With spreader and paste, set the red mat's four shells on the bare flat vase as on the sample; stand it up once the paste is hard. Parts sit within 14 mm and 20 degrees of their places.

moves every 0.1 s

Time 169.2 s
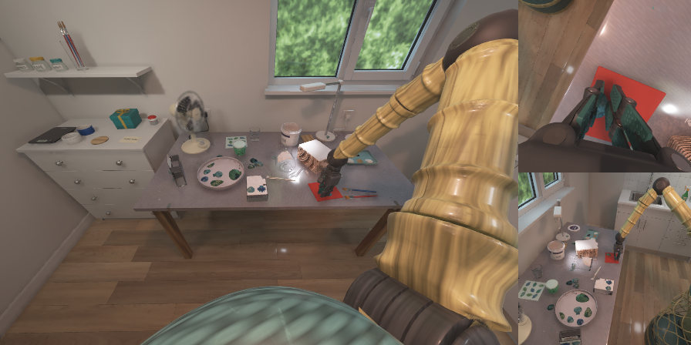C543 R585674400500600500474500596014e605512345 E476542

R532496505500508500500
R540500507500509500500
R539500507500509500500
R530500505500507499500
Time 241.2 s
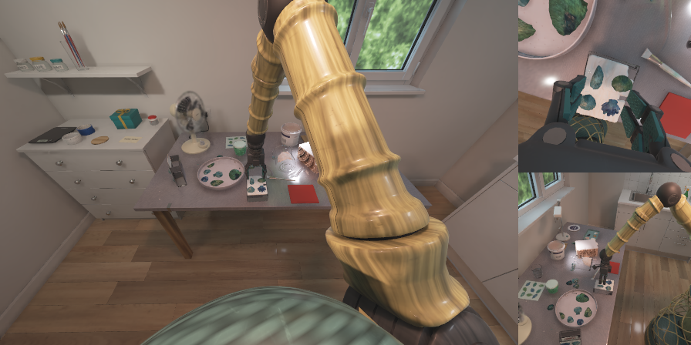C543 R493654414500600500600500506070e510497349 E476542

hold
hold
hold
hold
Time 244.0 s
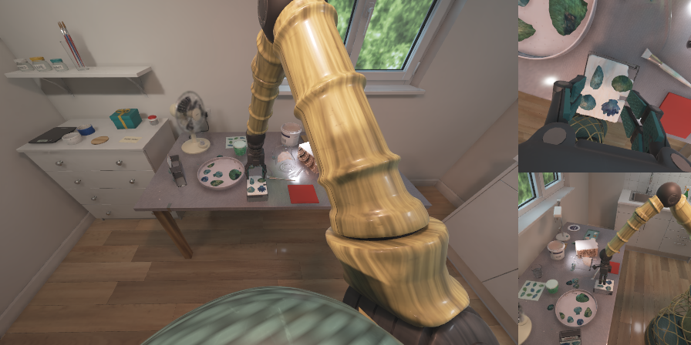C543 R493654414500600500600500506070e510497349 E476542

hold
hold
hold
hold
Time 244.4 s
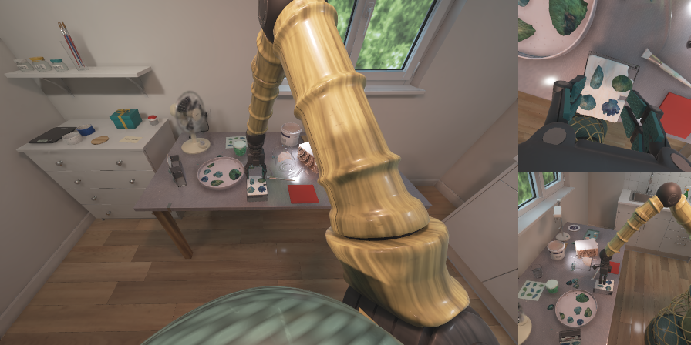C543 R493654414500600500600500506070e510497349 E476542

hold
hold
hold
hold
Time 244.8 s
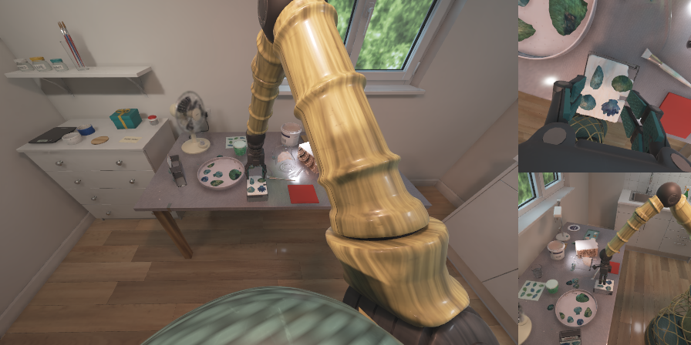C543 R493654414500600500600500506070e510497349 E476542

hold
hold
hold
hold
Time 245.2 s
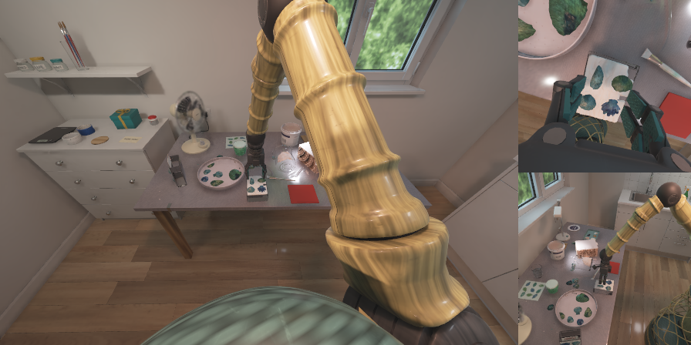C543 R493654414500600500600500506070e510497349 E476542

hold
hold
hold
hold
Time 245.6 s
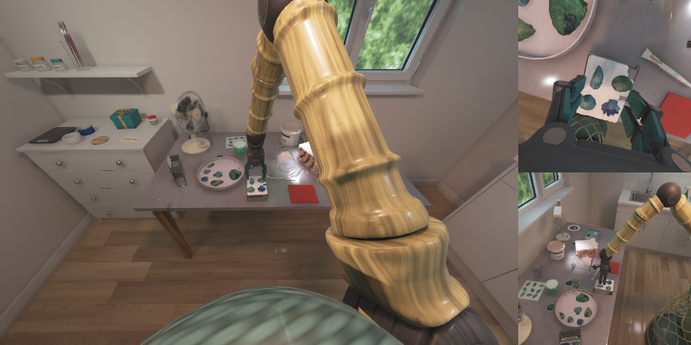C543 R493654414500600500600500506070e510497349 E476542

hold
hold
hold
hold
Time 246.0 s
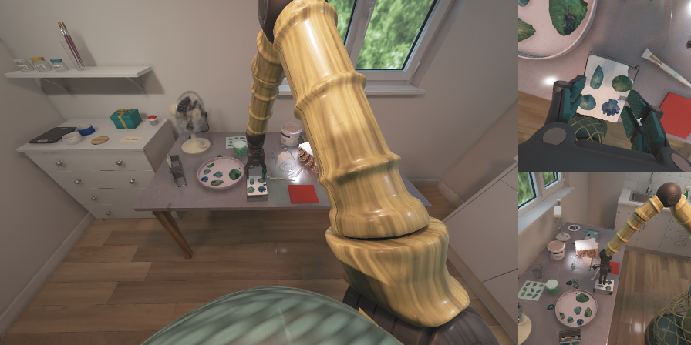C543 R493654414500600500600500506070e510497349 E476542

hold
hold
hold
hold
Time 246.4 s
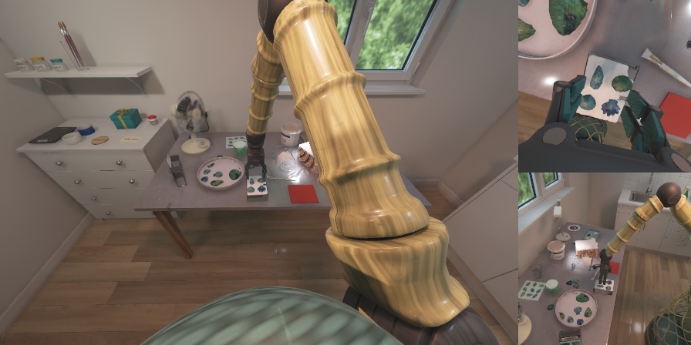C543 R493654414500600500600500506070e510497349 E476542

hold
hold
hold
hold
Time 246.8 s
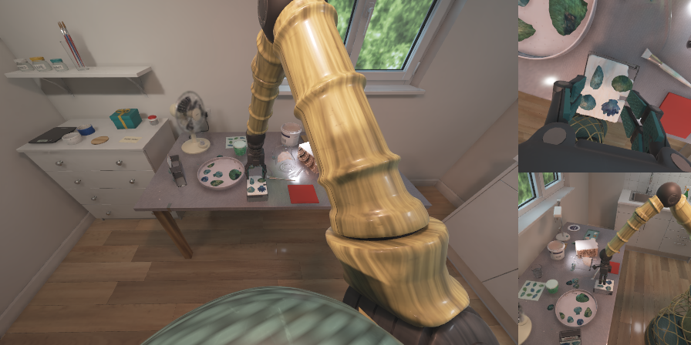C543 R493654414500600500600500506070e510497349 E476542

hold
hold
hold
hold
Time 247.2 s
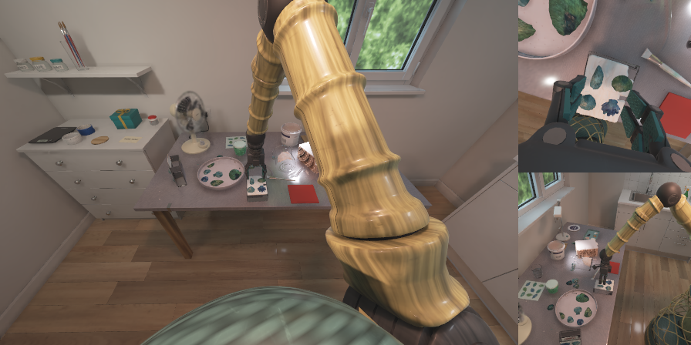C543 R493654414500600500600500506070e510497349 E476542

hold
hold
hold
hold
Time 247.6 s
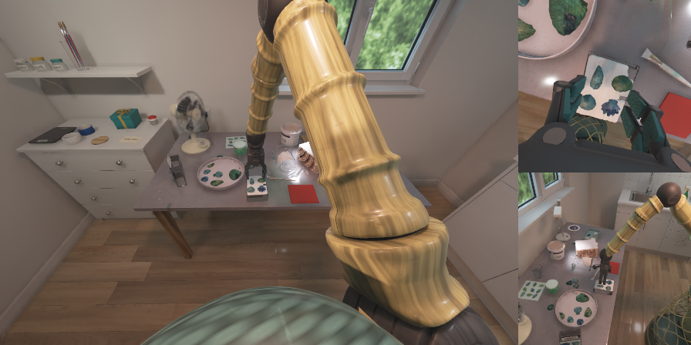C543 R493654414500600500600500506070e510497349 E476542

hold
hold
hold
hold
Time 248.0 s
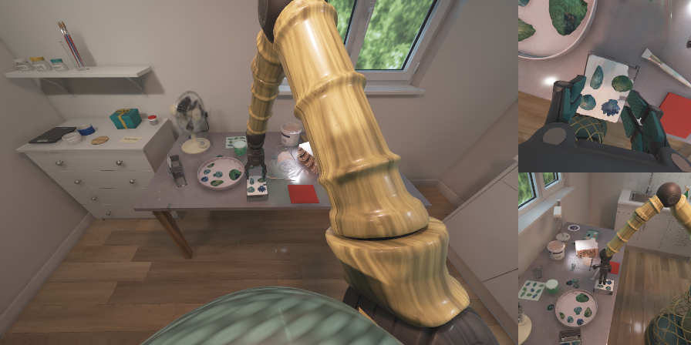C543 R493654414500600500600500506070e510497349 E476542

hold
hold
hold
hold
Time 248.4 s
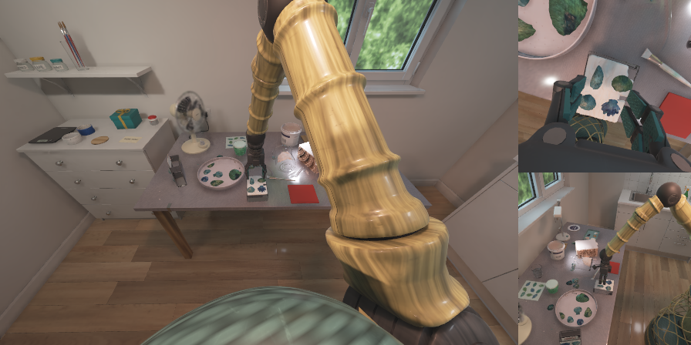C543 R493654414500600500600500506070e510497349 E476542

hold
hold
hold
hold
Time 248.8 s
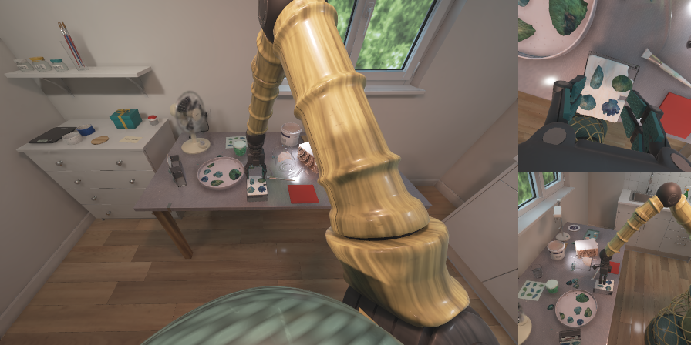C543 R493654414500600500600500506070e510497349 E476542

hold
hold
hold
hold
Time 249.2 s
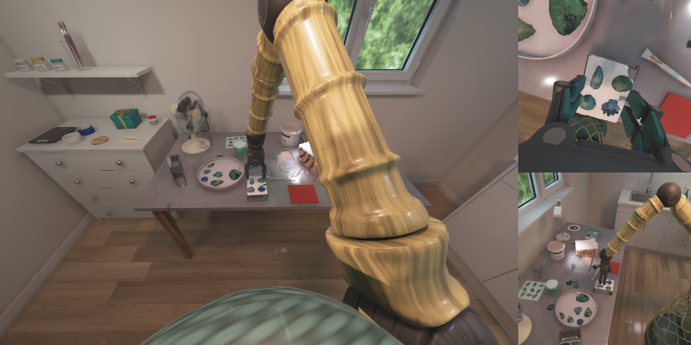C543 R493654414500600500600500506070e510497349 E476542

hold
hold
hold
hold
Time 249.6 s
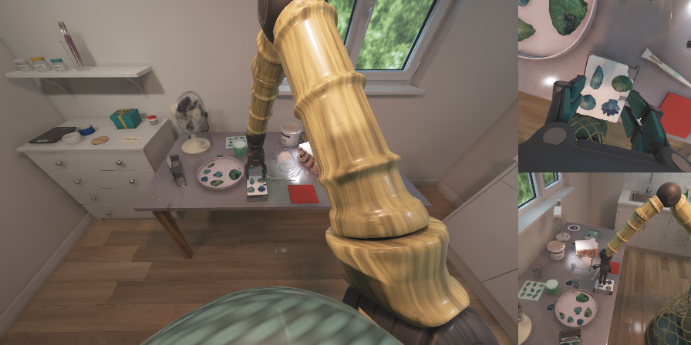C543 R493654414500600500600500506070e510497349 E476542

hold
hold
hold
hold
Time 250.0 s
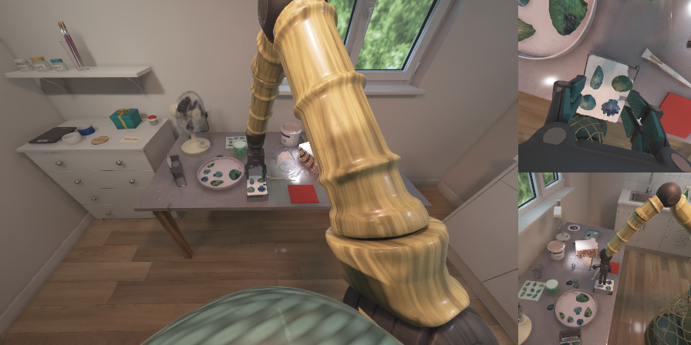C543 R493654414500600500600500506070e510497349 E476542

hold
hold
hold
hold
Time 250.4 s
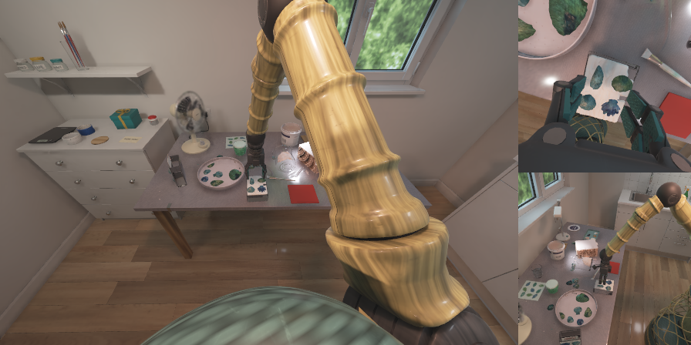C543 R493654414500600500600500506070e510497349 E476542

hold
hold
hold
hold
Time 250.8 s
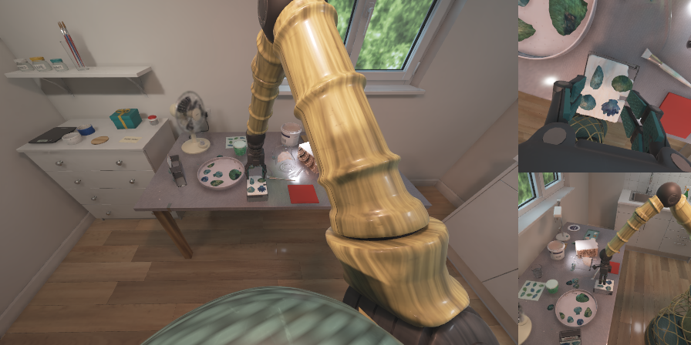C543 R493654414500600500600500506070e510497349 E476542

hold
hold
hold
hold
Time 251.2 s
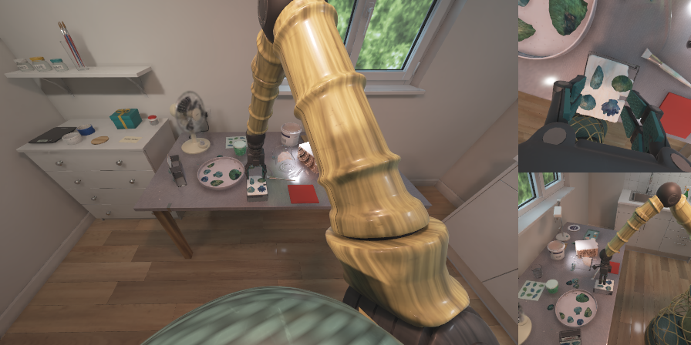C543 R493654414500600500600500506070e510497349 E476542

hold
hold
hold
hold
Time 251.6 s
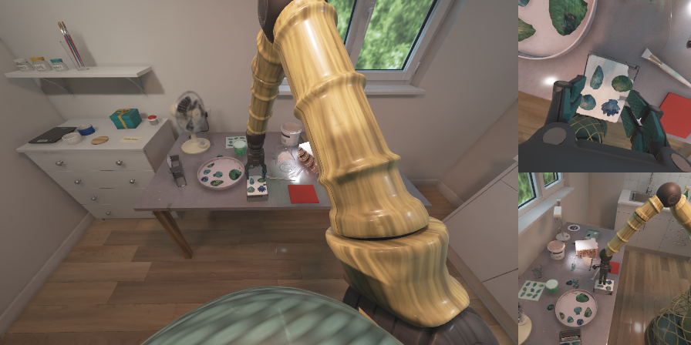C543 R493654414500600500600500506070e510497349 E476542

hold
hold
hold
hold
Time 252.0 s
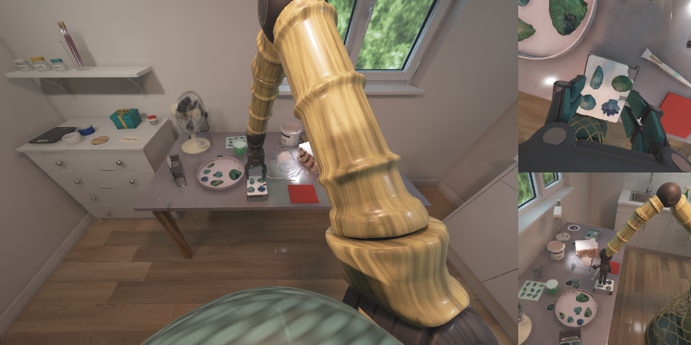C543 R493654414500600500600500506070e510497349 E476542

hold
hold
hold
hold
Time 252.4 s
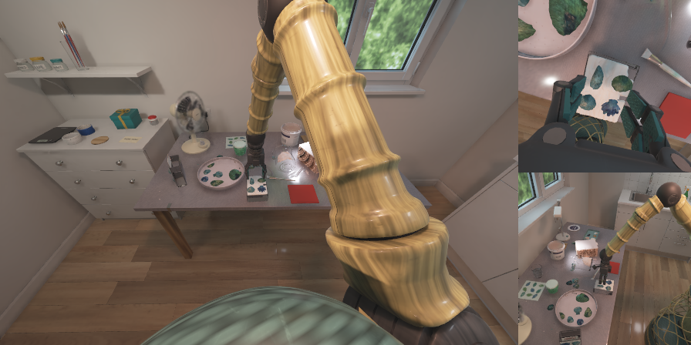C543 R493654414500600500600500506070e510497349 E476542

hold
hold
hold
hold
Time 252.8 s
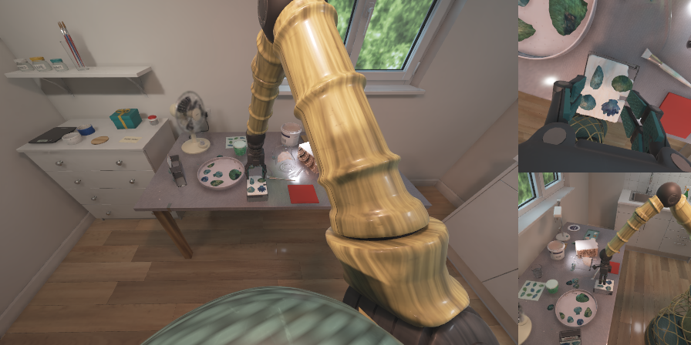C543 R493654414500600500600500506070e510497349 E476542

hold
hold
hold
hold
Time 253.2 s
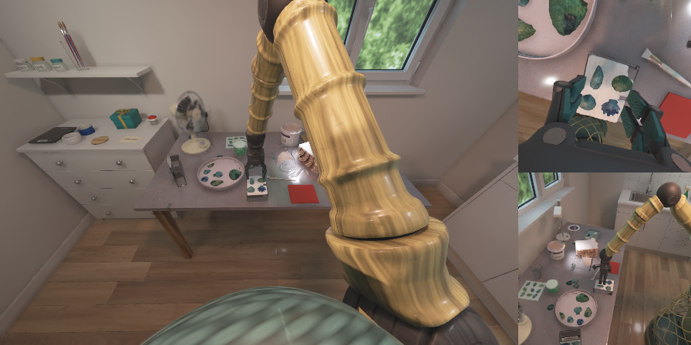C543 R493654414500600500600500506070e510497349 E476542

hold
hold
hold
hold
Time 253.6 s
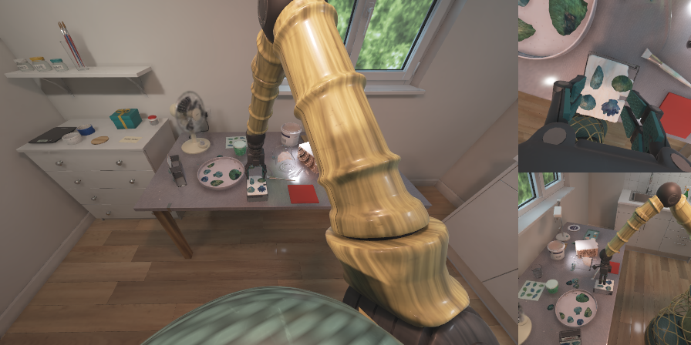C543 R493654414500600500600500506070e510497349 E476542

hold
hold
hold
hold
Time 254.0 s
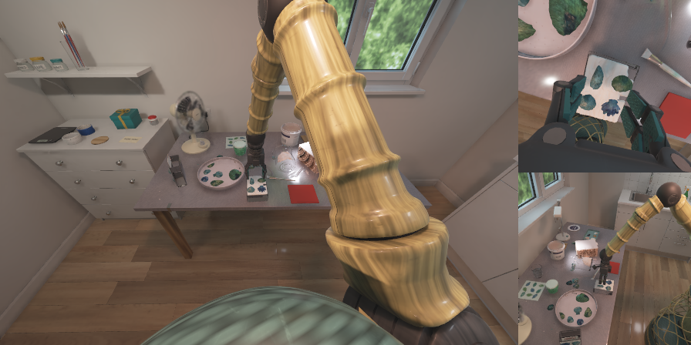C543 R493654414500600500600500506070e510497349 E476542

hold
hold
hold
hold
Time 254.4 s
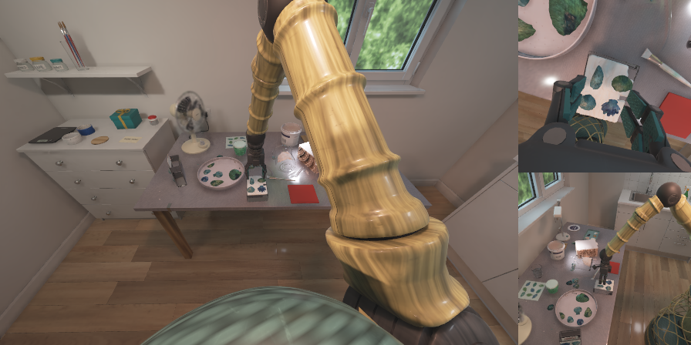C543 R493654414500600500600500506070e510497349 E476542

hold
hold
hold
hold
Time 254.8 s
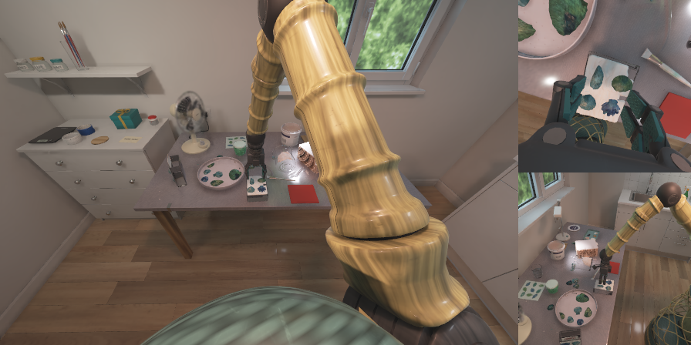C543 R493654414500600500600500506070e510497349 E476542

hold
hold
hold
hold
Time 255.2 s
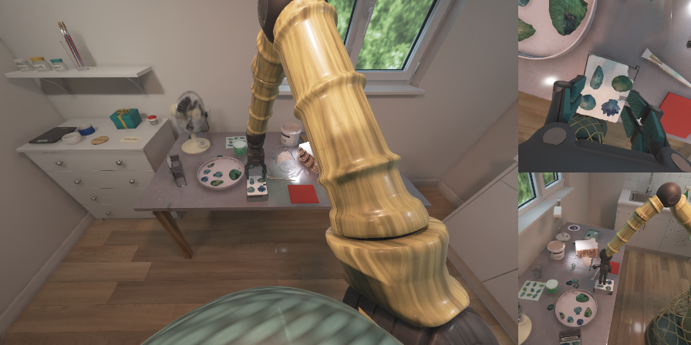C543 R493654414500600500600500506070e510497349 E476542

hold
hold
hold
hold
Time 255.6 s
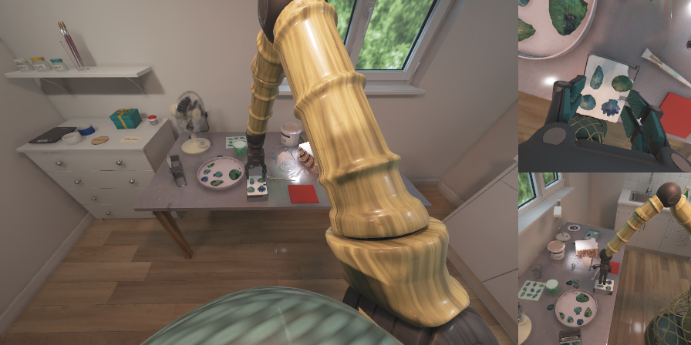C543 R493654414500600500600500506070e510497349 E476542

hold
hold
hold
hold
